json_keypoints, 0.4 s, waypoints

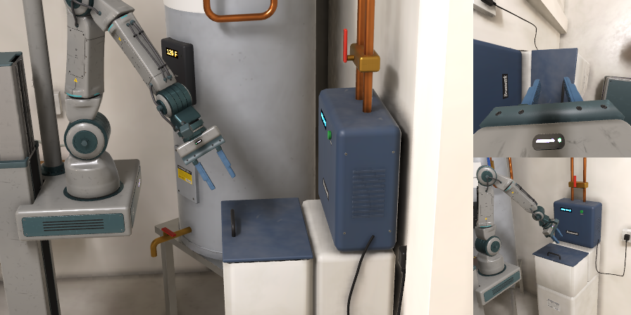R 415 -242 966, 48 -29 -83, -88 -15 -45, 47. Camera 421 -2010 1725, 2 93 -37, 100 -3 -3
{"arm": {"points": [358.0, -208.0, 1066.0, 444.5, -237.6, 981.3, 385.8, -247.4, 951.1]}}

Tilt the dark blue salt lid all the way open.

{"arm": {"points": [357.2, -207.3, 1061.2, 444.7, -233.1, 976.4, 386.4, -241.8, 945.1]}}
